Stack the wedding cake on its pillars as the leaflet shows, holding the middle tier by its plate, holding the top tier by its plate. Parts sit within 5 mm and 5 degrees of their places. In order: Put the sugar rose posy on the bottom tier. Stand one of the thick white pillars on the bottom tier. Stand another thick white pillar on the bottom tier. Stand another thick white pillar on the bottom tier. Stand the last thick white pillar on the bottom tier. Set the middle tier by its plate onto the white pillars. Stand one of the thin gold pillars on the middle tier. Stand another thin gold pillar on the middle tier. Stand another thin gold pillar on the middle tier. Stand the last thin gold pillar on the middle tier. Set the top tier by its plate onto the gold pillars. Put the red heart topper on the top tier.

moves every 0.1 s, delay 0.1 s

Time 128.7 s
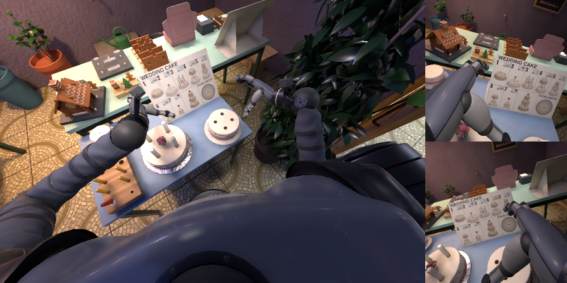C564 R523608353422562499489488599096t515464607i521630607m504630608r487631605l469625584e584625265 L447607344542564564584500446096t515537607i521371607m504370608r487369604l469375584e385602257 E484564

Re541474503
Re539472505
Re537470507
Re534468508
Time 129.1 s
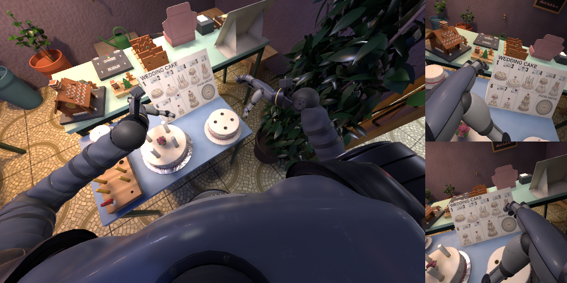C564 R523608353422562498489488599096t515464607i521630607m504630608r487631605l469625584e602614267 L447607344542564564584500446096t515537607i521371607m504370608r487369604l469375584e385602257 E484564

Re531466509
Re529464511
Re526464512
Re517473509
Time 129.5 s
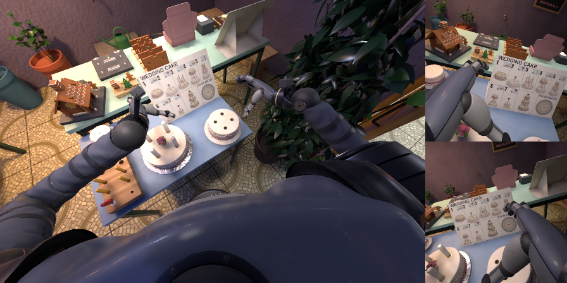C564 R523608353421562499489488599096t515464607i521630607m504630608r487631605l469625584e616600271 L447607344541564564584500446096t515537607i521371607m504370608r487369604l469375584e385602257 E484564

hold
hold
hold
R501507505495502499500t500502501i500499502m500499502r500498502l501498503 L502507503497499497500t500498501i500501502m500501502r500502502l501502503
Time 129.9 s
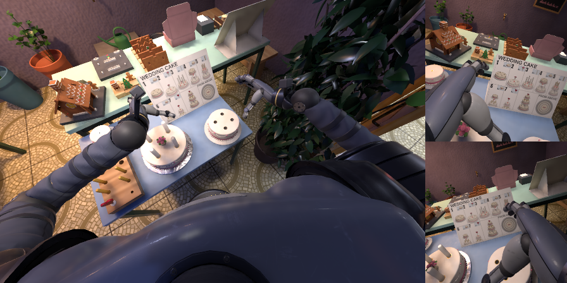C564 R523608353421562499489488599096t515464607i521630607m504630608r487631605l469625584e620593273 L447607344542564564584500446096t515537607i521371607m504370608r487369604l469375584e385602257 E484564

R502514510490504498500t500505504i500495504m500495504r500495505l502495506 L505514506494497494500t500495504i500505504m500505504r500506505l502505506
R504519515487506498500i500495504m500495504r500495505 L509520509492496492500i500505504m500505504
R504522516485507498500t500503504i500494505m500495505r500494505l501496504 L511523510490496490500t500497504i500506505m500505505r500506504l501504504
R504523515484507498500t500502503i500496504m500496504 L512523510490496489500t500498503m500504504r500504503
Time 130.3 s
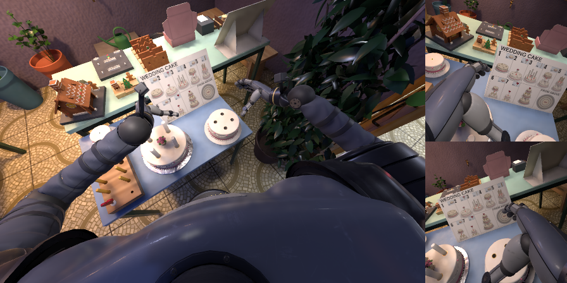C564 R524615357422563494495503600096t515468610i521625611m504626612r487626610l471620589e618595277 L450614346545566560586487450096t515532610i521375611m504374612r487374609l471380590e388605258 E484564

R504522513484507497500t500502502 L512523509490496489500t500497502i500503503e515508510
R504522512484507497500t500502501m500499500 L513522508489495489500i500501500m500501500e515507511
R504521512484507497500t500506503i500495502m500496501 L513521508489495489500t500498501i500503502m500502501
R505521511484507497500t500502501i500499500m500499500 L514520508489496490500i500501500m500501500
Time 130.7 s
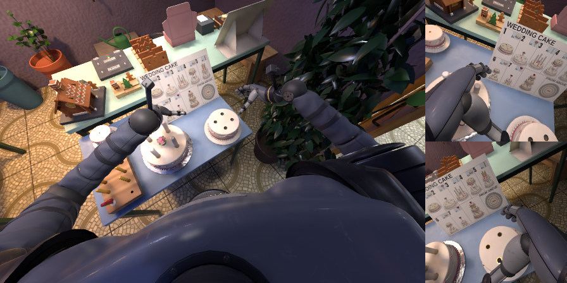C564 R526624363424563487506527596096t515471613i521622614m504623615r487623612l471618591e614598283 L456624350552567553585465460096t515529613i521378614m504378615r487378611l471382591e395609262 E484564

R505520510484508497500t500504502i500497501m500498501 L515520507490496490500t500501500i500501501
R505519510484508497500t500499499i500502499m500501500 L516519507490495489500t500496502i500502501m500502501
R505517511484507497500m500501500 L517519507489495489500t500499500i500499500m500499500
R505517511484507497500t500498499 L517517507489496490500
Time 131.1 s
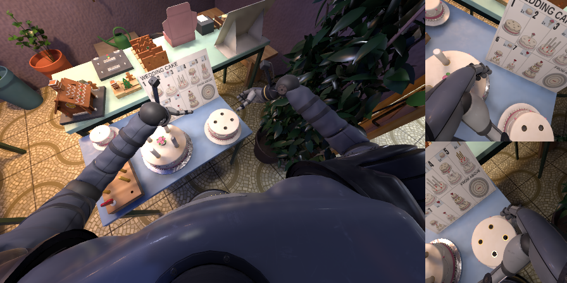C564 R528633367424562480518549585096t515474615i521620615m504621616r487623612l471618591e609601290 L463632353560565546580447472096t515527614i521381615m504379616r487378611l471382591e403612266 E484564

R504516510484507497500 L518516507490496490500
R504515509484507497500 L518515506490495489500e517503510
R505513510484507497500 L519514506489495489500
R504512510484507497500 L519512507489496489500
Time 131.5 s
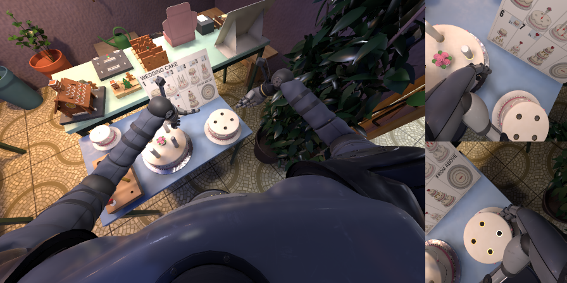C564 R530640371424559473528567568096t515472614i521621614m504622616r487623612l471618591e603602297 L471639356567562541571431487096t514527614i521379615m504378615r487378611l471382591e411614270 E484564

R504511511484507497500 L519511507490496490500
R504511510484507497500 L519510507490495490500
R504509510484507497500 L520510507490495489500
R504507510484507497500 L521509507489495489500
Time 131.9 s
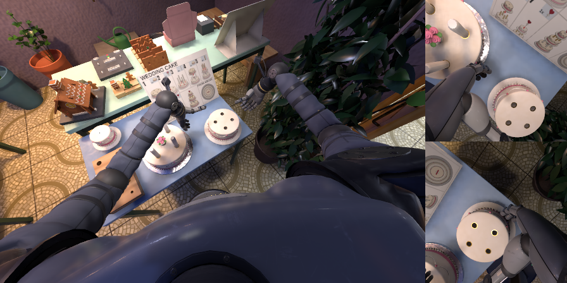C564 R531644375423555467537580547096t515472614i521621614m504622616r487623612l471618591e596602305 L480644359574557536560420503096t514527614i521379615m504378615r487378611l471382591e420615274 E484564

R503507511484507498500 L521509507489496490500
R502510511484507498500 L520511508490496490500
R501513510485506497500 L518515508491496490500
R501518507489505497500 L513519506494497493500
